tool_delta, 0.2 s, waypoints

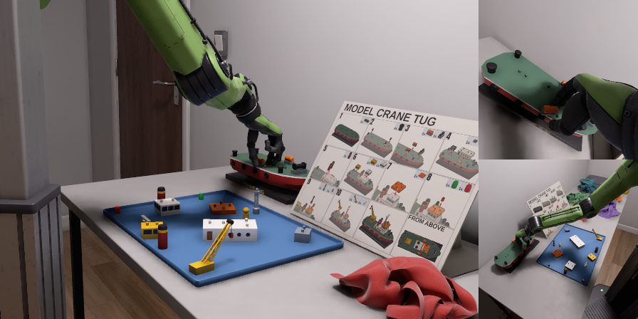R 72 311 1381, 0 100 0, 84 0 55, 36, tips 15 23 124, 25 71 125, 7 76 125, -10 42 62. Base. Camera 397, 1 22 98, 100 -2 0

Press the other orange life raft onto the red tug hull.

R503500500500500499499t500499501i500500500m500495501r500499504 B500500499
